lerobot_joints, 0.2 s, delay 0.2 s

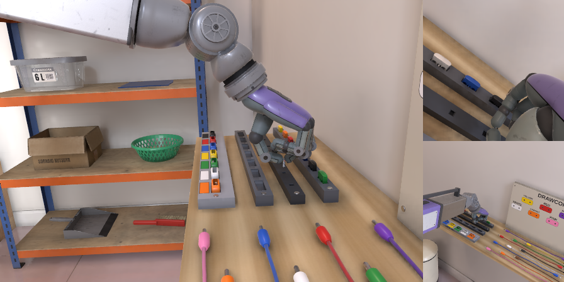R joints -21 75 169 -11 -41 19, 737 258 24, -3 0 -100, 99 15 -3, 0, tips 17 39 104, 19 56 103, 7 35 83, -8 30 75, -18 31 67. Torso joints 697. Base. Camera 740 -242 212, -22 94 -28, 98 21 -5
{"j1.pos": -21.1, "j2.pos": 75.1, "j3.pos": 168.9, "j4.pos": -10.8, "j5.pos": -41.1, "j6.pos": 18.7, "grip.pos": 0, "thumb_x.pos": 17.3, "thumb_y.pos": 38.9, "thumb_z.pos": 103.8, "index_x.pos": 19.3, "index_y.pos": 55.6, "index_z.pos": 103.4, "middle_x.pos": 6.6, "middle_y.pos": 34.8, "middle_z.pos": 83.1, "ring_x.pos": -8.3, "ring_y.pos": 30.3, "ring_z.pos": 74.8, "little_x.pos": -17.7, "little_y.pos": 31.4, "little_z.pos": 67.1, "t1.pos": 696.6, "forward.pos": 0.0, "left.pos": 0.0, "turn_left.pos": 0.0}

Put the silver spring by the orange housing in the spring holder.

{"j1.pos": -21.2, "j2.pos": 74.4, "j3.pos": 170.8, "j4.pos": -10.9, "j5.pos": -40.4, "j6.pos": 18.9, "grip.pos": 0, "thumb_x.pos": 17.4, "thumb_y.pos": 40.2, "thumb_z.pos": 103.2, "index_x.pos": 19.4, "index_y.pos": 54.4, "index_z.pos": 102.9, "middle_x.pos": 6.5, "middle_y.pos": 35.4, "middle_z.pos": 83.6, "ring_x.pos": -8.5, "ring_y.pos": 30.3, "ring_z.pos": 74.1, "little_x.pos": -17.0, "little_y.pos": 31.6, "little_z.pos": 67.2, "t1.pos": 696.5, "forward.pos": 0.1, "left.pos": 0.0, "turn_left.pos": 0.0}
